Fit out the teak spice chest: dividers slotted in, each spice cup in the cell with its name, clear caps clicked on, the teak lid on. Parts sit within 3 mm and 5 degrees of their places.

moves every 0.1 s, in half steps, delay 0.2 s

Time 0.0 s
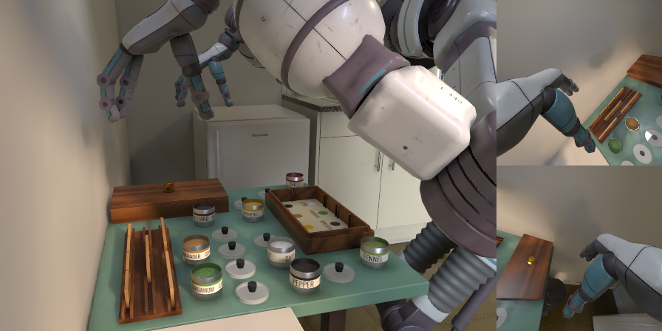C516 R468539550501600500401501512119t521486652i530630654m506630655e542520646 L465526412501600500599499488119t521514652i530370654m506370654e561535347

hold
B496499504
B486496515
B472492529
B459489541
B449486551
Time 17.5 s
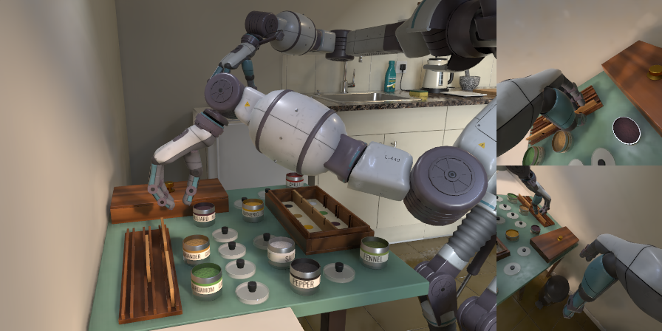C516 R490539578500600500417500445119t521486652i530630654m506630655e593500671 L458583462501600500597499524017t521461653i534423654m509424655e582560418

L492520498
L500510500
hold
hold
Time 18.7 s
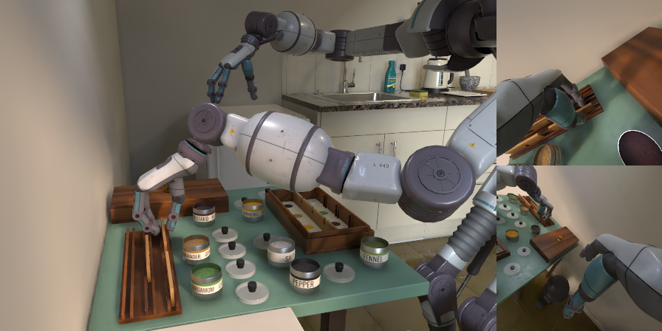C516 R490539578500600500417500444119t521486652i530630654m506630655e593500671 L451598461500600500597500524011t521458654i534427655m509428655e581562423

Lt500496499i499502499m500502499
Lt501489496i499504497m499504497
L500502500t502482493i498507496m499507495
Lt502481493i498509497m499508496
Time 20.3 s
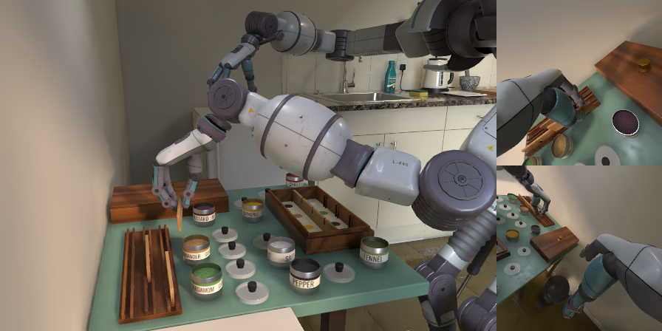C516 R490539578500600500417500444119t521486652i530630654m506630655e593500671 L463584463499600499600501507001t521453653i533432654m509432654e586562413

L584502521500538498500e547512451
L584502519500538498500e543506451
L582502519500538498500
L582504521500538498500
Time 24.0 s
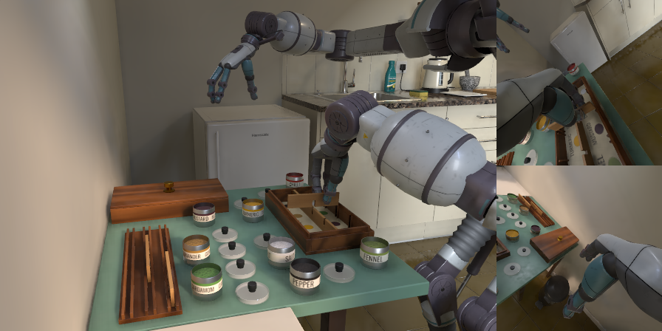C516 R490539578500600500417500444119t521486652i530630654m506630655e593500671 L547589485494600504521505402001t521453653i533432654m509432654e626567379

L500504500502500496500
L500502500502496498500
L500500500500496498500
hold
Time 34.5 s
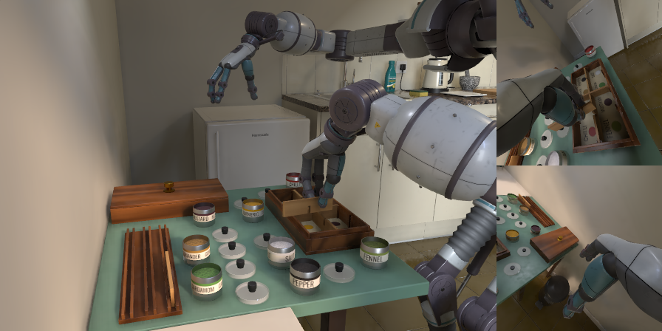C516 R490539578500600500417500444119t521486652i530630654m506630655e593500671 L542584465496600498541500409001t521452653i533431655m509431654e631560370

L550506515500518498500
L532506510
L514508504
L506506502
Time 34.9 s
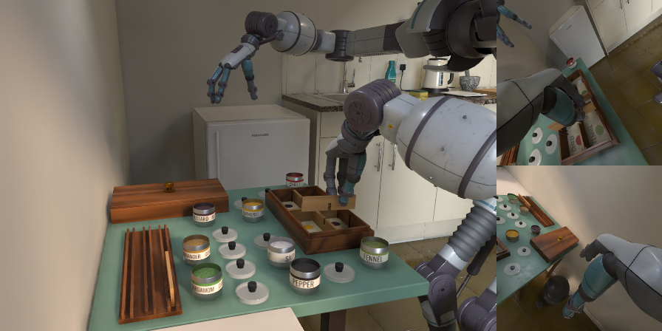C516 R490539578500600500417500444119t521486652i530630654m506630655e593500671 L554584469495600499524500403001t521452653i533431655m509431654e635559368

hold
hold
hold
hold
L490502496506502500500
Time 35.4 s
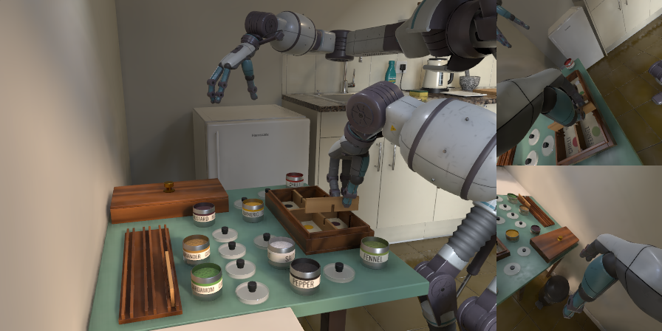C516 R490539578500600500417500444119t521486652i530630654m506630655e593500671 L555585469496600499524500403001t521452653i533431655m509431654e636559368

L482504492510504500500
L480506490510504500500e506496496
L482506492508504502500
L490508496
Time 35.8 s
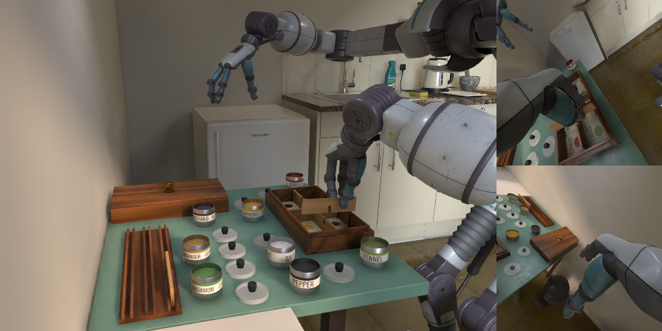C516 R490539578500600500417500444119t521486652i530630654m506630655e593500671 L552586468496600504522504403001t521452653i533431655m509431654e637560368

L500512500502500502500
L504510502500500504500
L506508502
L504506500500502498500
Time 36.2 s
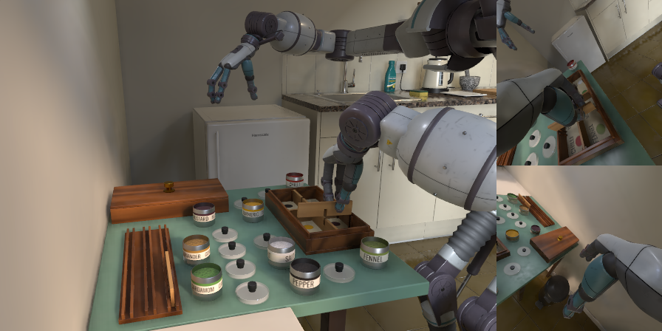C516 R490539578500600500417500444119t521486652i530630654m506630655e593500671 L551588468495600507521508402001t521452653i533431655m509431654e638560367

L502506498
L500506498502504496500
L500504496502504494500
L498504498500500494500
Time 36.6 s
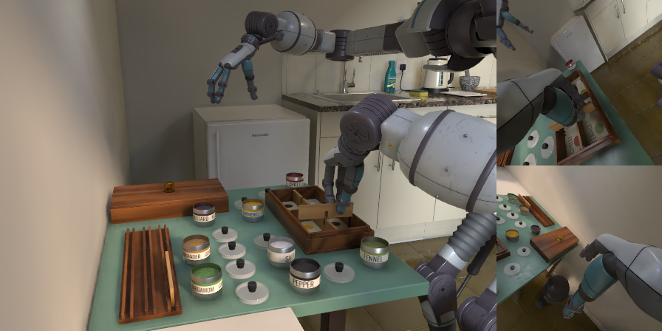C516 R490539578500600500417500444119t521486652i530630654m506630655e593500671 L551589468495600507520508402001t521452653i533431655m509431654e639560367

L498502502500496496500i499510496
L500500502500496498500
hold
L502500500500498500500
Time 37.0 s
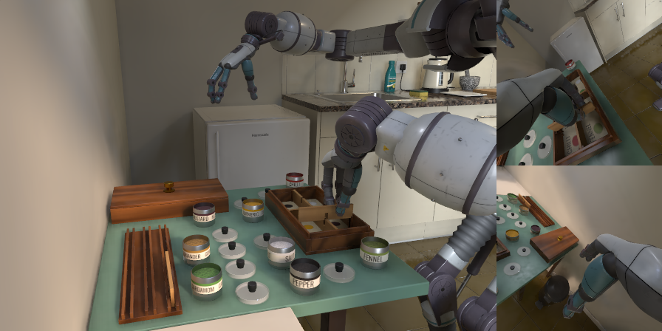C516 R490539578500600500417500444119t521486652i530630654m506630655e593500671 L551589467499600508520508402001t521452653i534431655m509432654e638560368

L502502500
L500502498500498498500
hold
L500502500502500498500
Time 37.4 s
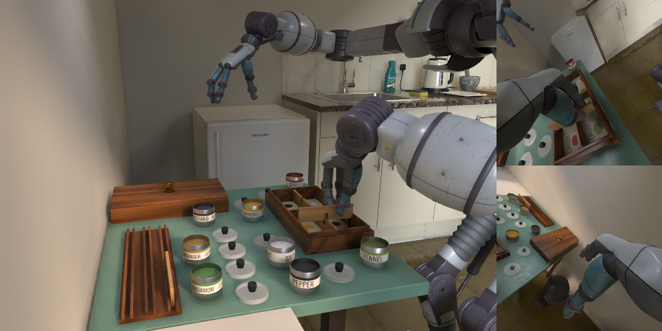C516 R490539578500600500417500444119t521486652i530630654m506630655e593500671 L551590467499600508522508403000t521452653i534431654m509432654e638560368

L500502502502502496500
L500502502
hold
hold
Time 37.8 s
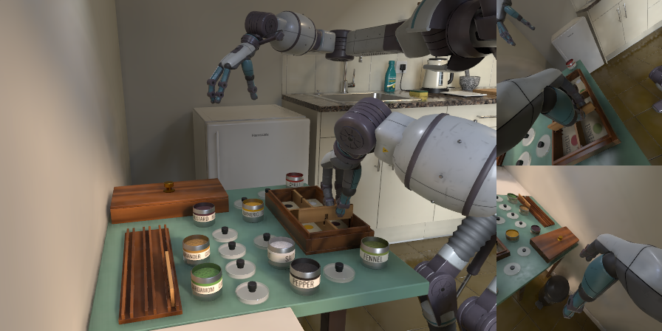C516 R490539578500600500417500444119t521486652i530630654m506630655e593500671 L551590467501600508522508403000t521452653i534431654m509432654e638560368

hold
L500510500
L498520500500498500500
L498526500
L500526500t502486495i498507497m500506497
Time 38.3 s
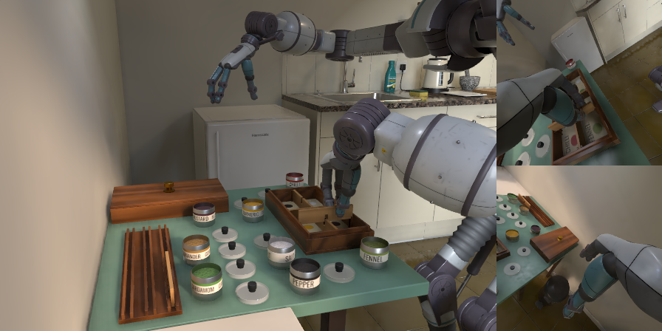C516 R490539578500600500417500444119t521486652i530630654m506630655e593500671 L551591467501600508522508403000t521452653i534431654m509432654e638561368

L500520500t500495499i499502499m500502499
L500514500t500501500i500499500m499500500
L500508500m499500500
Lt500501500i500499500m500499500
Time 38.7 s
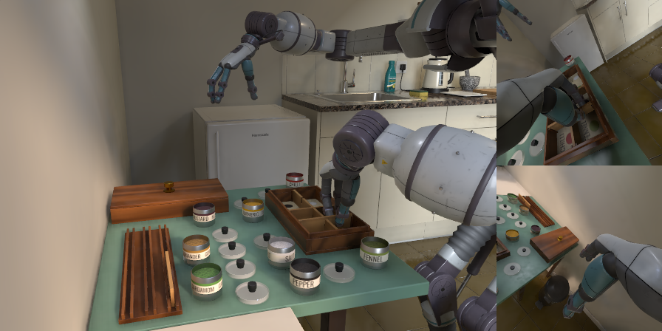C516 R490539578500600500417500444119t521486652i530630654m506630655e593500671 L551596467501600508522508403002t522453653i534431654m509431655e639562369

Li500499500
Lt500502500i500497500m500497500
Lt500507499i500494500m500493499
Lm500494500
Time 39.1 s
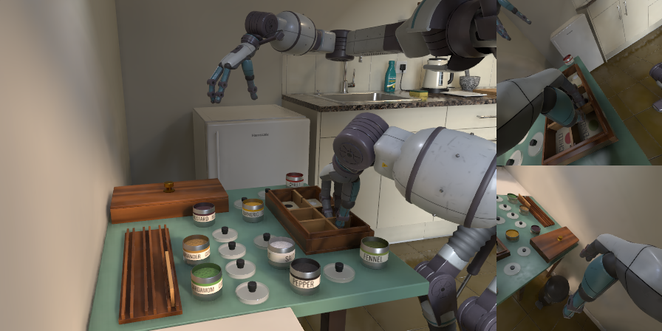C516 R490539578500600500417500444119t521486652i530630654m506630655e593500671 L551597467501600508522508403005t521455654i534429655m509430655e640563369

Lt500504500
hold
L500496500
L500474500
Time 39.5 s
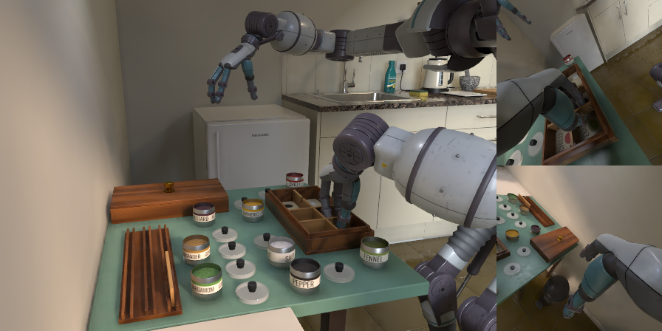C516 R490539578500600500417500444119t521486652i530630654m506630655e593500671 L551597467501600508522508403017t521461653i534424655m509423655e640563369

L496450498
L476446488500494500500
L458458477498484498500
L448474473498474498500
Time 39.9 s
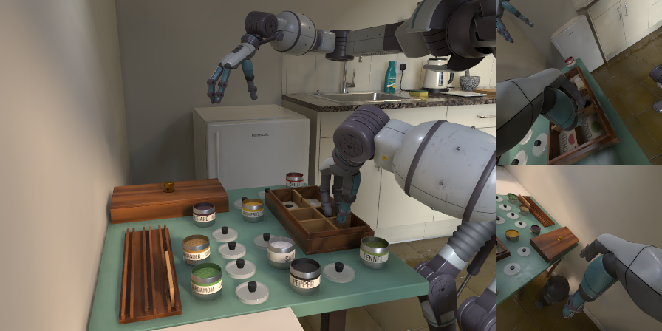C516 R490539578500600500417500444119t521486652i530630654m506630655e593500671 L550592467501600508523508403018t521461653i534423655m509423655e638561369

L444486471498468500500
L440494469500466500500
L437496467500464500500
L433500463498464500500
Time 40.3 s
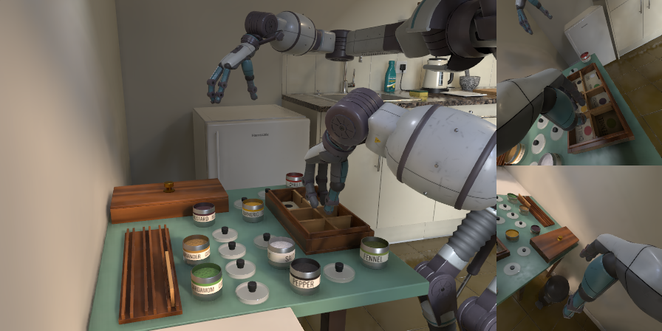C516 R490539578500600500417500444119t521486652i530630654m506630655e593500671 L540585462501600507539506408018t521461653i534423655m509423655e634559368

L431500463498464500500
L429500463498462500500
L431500463498462500500
L431500463496464500500
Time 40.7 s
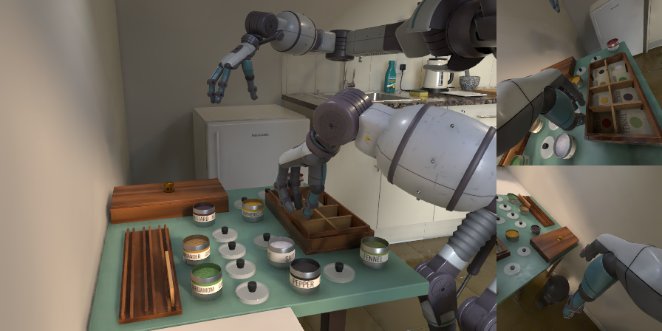C516 R490539578500600500417500444119t521486652i530630654m506630655e593500671 L526585454500600507562505422018t521461653i534423655m509423655e631559370

L429500461496464502500
L429500463498464502500
L431502463498464500500
L431500463496464500500
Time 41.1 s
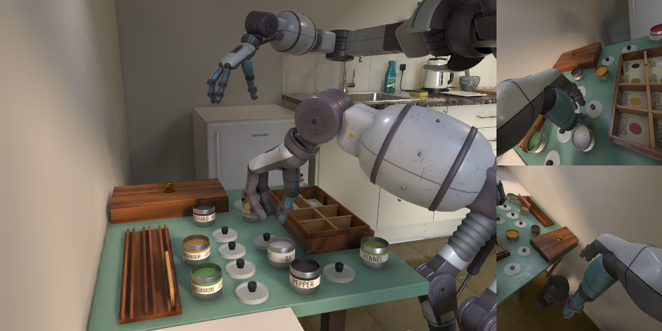C516 R490539578500600500417500444119t521486652i530630654m506630655e593500671 L510585446500600505581503442018t521461653i534423655m509423655e625559373

L429500463496464500500
L429500463496464502500
L429500461496462502500e460496521
L431500463496462500500
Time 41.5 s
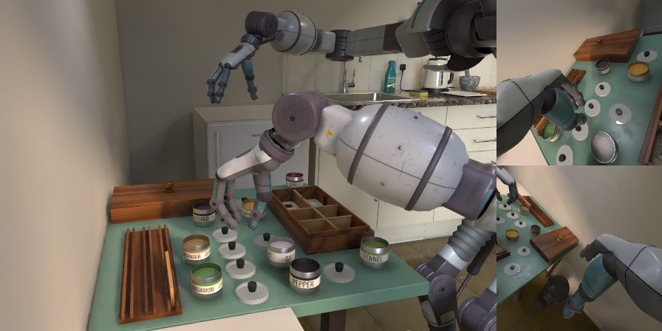C516 R490539578500600500417500444119t521486652i530630654m506630655e593500671 L495585437500600504594501465018t521461653i534423655m509423655e617560378

L431498463496464500500
L431500465496464502500
L435504465496464500500
L442506469496464500500
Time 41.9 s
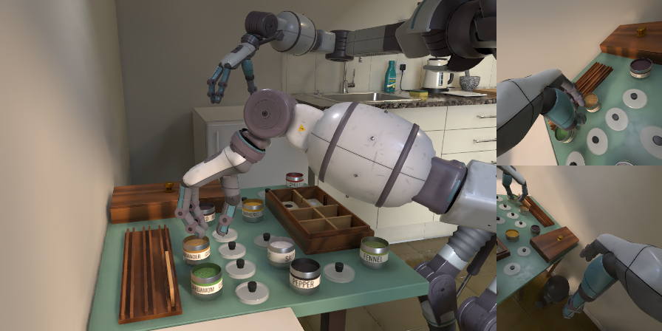C516 R490539578500600500417500444119t521486652i530630654m506630655e593500671 L479585429500600502600500492018t521461653i534423655m509423655e607559383

L450508475496466502500
L456518477496476502500
L460526479498488502500
L476526488498496500500
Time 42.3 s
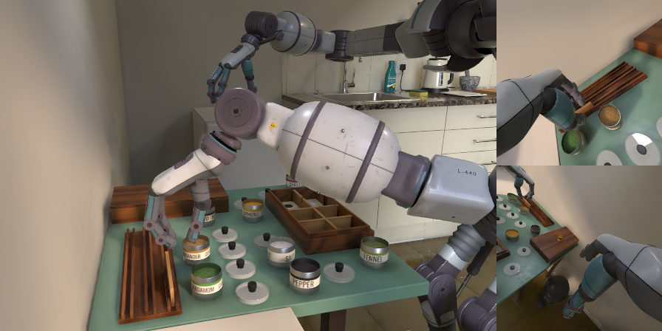C516 R490539578500600500417500444119t521486652i530630654m506630655e593500671 L467586422501600501598499519018t521461653i534423655m509423655e598558391

L492518496
L500508500498500502500
hold
hold
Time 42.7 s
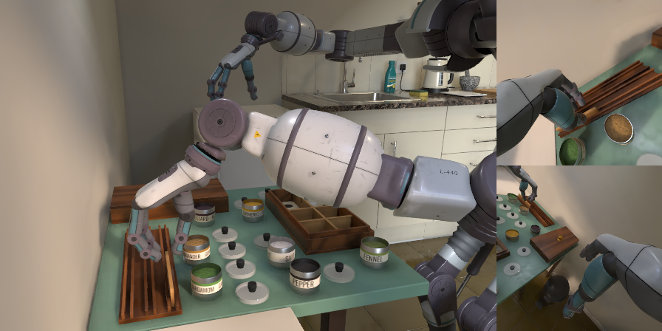C516 R490539578500600500417500444119t521486652i530630654m506630655e593500671 L461590419501600500597499524018t521461653i534423655m509423655e595557395

hold
hold
hold
L500520500
L498538500t500497500i500502500m500502500
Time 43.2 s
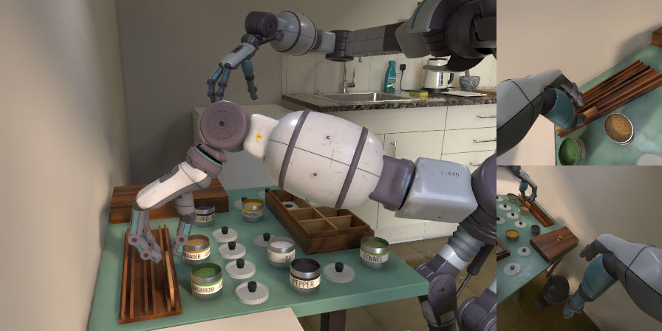C516 R490539578500600500417500444119t521486652i530630654m506630655e593500671 L461591419500600500597500524018t521461653i534423655m509423655e595558394

L500538500t500494500i500505500m500505500e506506502
L498522500i500505500m500505500
L500508500t500495500i500505500m500506500
Lt500496500i500505500m500506500
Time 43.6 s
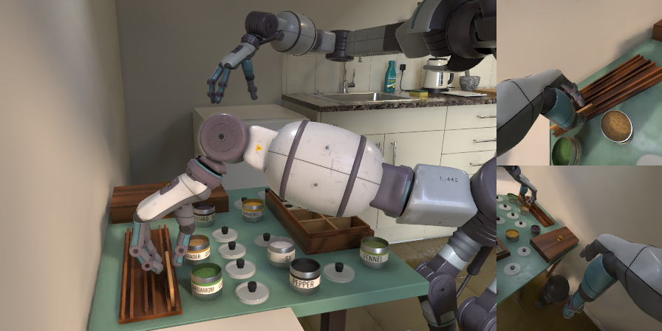C516 R490539578500600500417500444119t521486652i530630654m506630655e593500671 L461597419500600500597500524013t521458653i534425655m509425655e596559395

L500498500t500496500i500505500m500506500
Lt500500499m500500499
Lt501492497i499503498m500503497
Lt502484494i498505497m500506496
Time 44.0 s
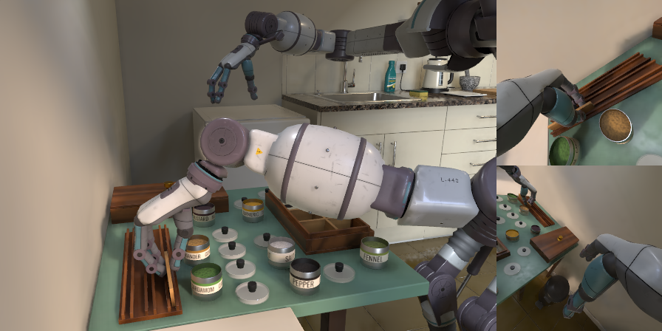C516 R490539578500600500417500444119t521486652i530630654m506630655e593500671 L461598420500600500597500524003t521455654i534431655m509431656e596559395

Lt502479493i498507497m499509496
Lt502481494i498508497
L500496500
L500482500t502483494i498509497
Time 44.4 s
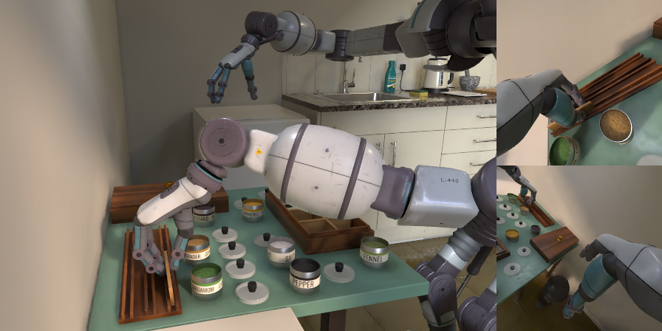C516 R490539578500600500417500444119t521486652i530630654m506630655e593500671 L461598419500600500597500524001t521453653i534431654m509432654e596559395

L500464500
L508444506
L518432516500502500500
L532446530500512500500
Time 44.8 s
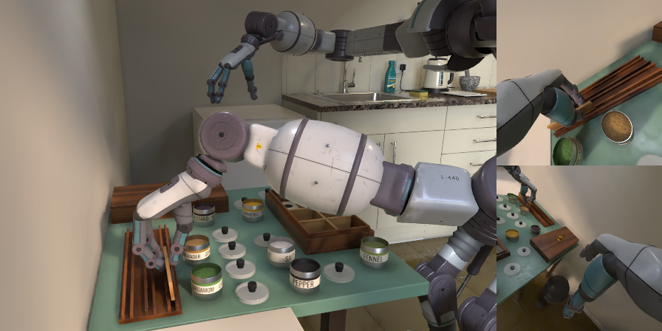C516 R490539578500600500417500444119t521486652i530630654m506630655e593500671 L461594419500600500597500524001t521452653i533431655m509432654e596558395

L543470543500524500500
L553490553500534498500
L559496559498538498500e532506473
L565500565500538500500e534506473
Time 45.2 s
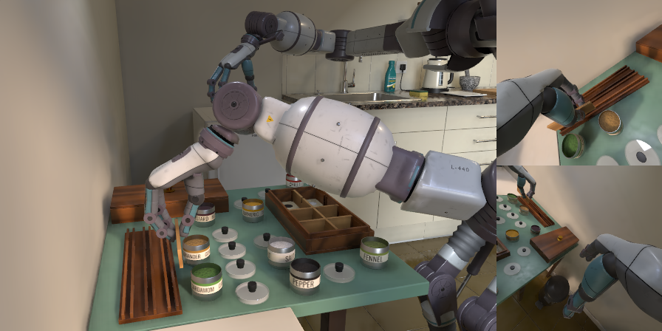C516 R490539578500600500417500444119t521486652i530630654m506630655e593500671 L467583426499600500599501515001t521452653i533431655m508432654e598557391

L571502569500538500500
L571502569500538498500
L571502569500538498500
L571504569500538498500
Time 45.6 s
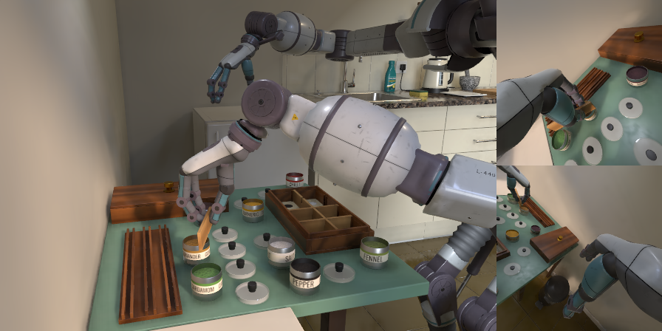C516 R490539578500600500417500444119t521486652i530630654m506630655e593500671 L481582439498600498599502487001t521452653i533431655m508432654e606559386

L571502569500538498500
L571502569502538498500
L571502569502538498500
L569502571500538498500
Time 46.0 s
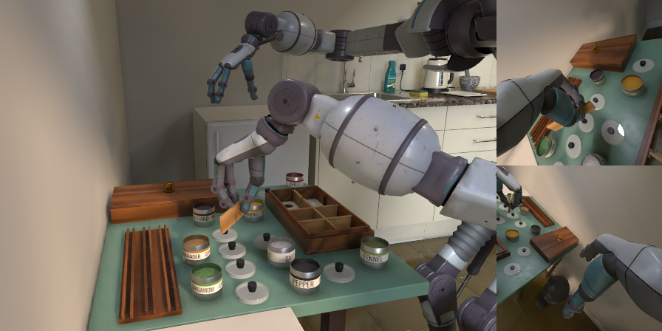C516 R490539578500600500417500444119t521486652i530630654m506630655e593500671 L496582454497600498592502460001t521452653i533431655m508432654e611561383

L569502571500538498500
L571502571500538498500
L571502569500538498500
L571502569500538498500e496502502
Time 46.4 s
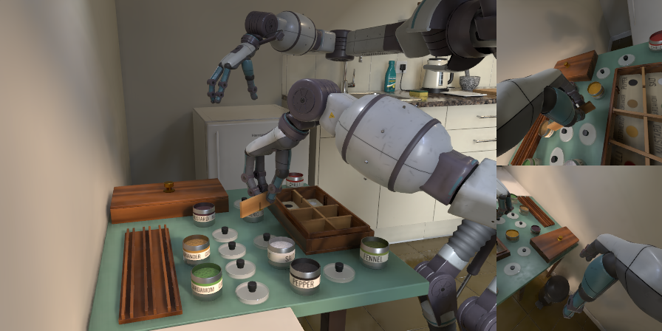C516 R490539578500600500417500444119t521486652i530630654m506630655e593500671 L512582469497600498577501436001t521452653i533431655m508432654e614562382

L571502571500538498500e492502506
L569502571500538498500
L569502569500538498500
L563504561500538498500
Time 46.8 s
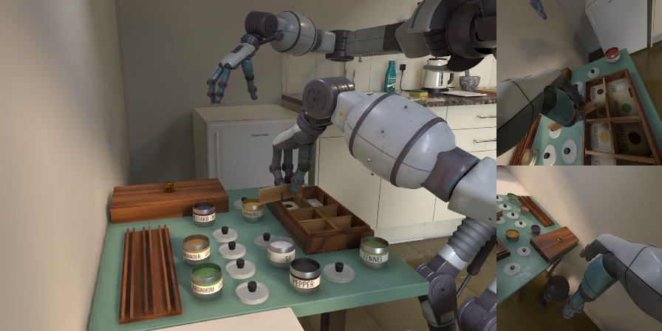C516 R490539578500600500417500444119t521486652i530630654m506630655e593500671 L527582484496600498556501417001t521452653i533431655m508432654e613563383

L555504555500536500500
L547508549500528500500
L539512541500518498500
L524514524
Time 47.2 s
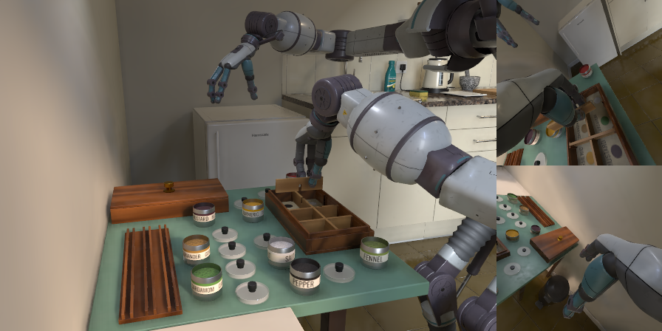C516 R490539578500600500417500444119t521486652i530630654m506630655e593500671 L541583498495600499531500405001t521452653i533431655m508432654e611565387

L510512510
hold
hold
L500500500
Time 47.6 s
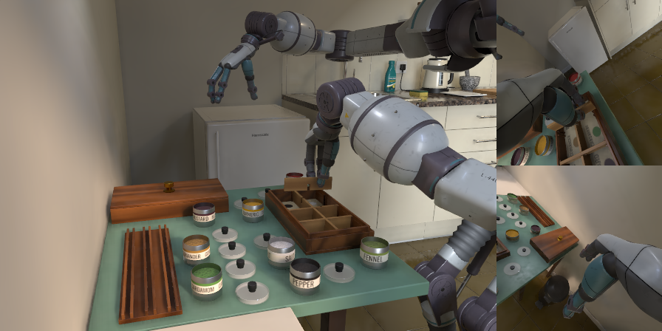C516 R490539578500600500417500444119t521486652i530630654m506630655e593500671 L546585503495600499524500403001t521452653i533431655m508432654e610567389

hold
hold
L492504496506502500500
L482508492510504500500
L480508490512502500500
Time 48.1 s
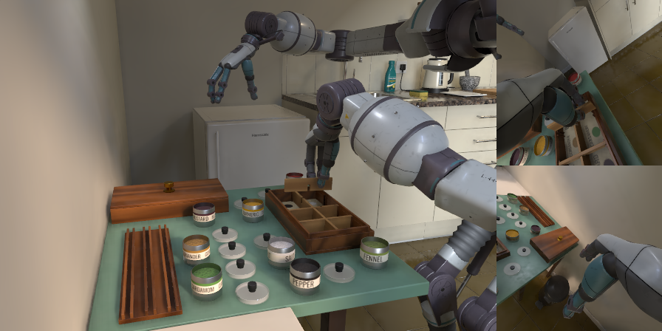C516 R490539578500600500417500444119t521486652i530630654m506630655e593500671 L546585503496600500523501403001t521452653i533431655m508432654e610567389

L482506492510502502500
L490510494
L498512498502500504500
L504510502500500504500
